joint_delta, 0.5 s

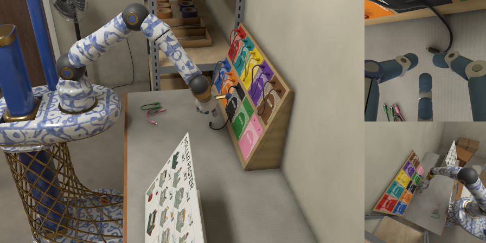R joints 9 47 -16 94 -115 -53 -119, 613 -49 104, 32 50 -81, -51 -63 -59, 22, tips 0 -19 146, 17 10 147, -17 10 147. Torso joints 586. Base. Camera 326 -1332 963, 10 81 -57, 99 -13 -1

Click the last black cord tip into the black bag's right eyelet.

R510599510358388404392500t500499500i500500500m500500500 B500500500
